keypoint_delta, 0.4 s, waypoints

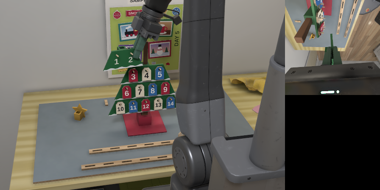R -14 501 1053, -36 92 -13, 35 0 -94, 5. Base. Camera 838, 1 53 85, 100 -1 0

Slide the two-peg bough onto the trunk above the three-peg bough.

R584434529501500511492500518
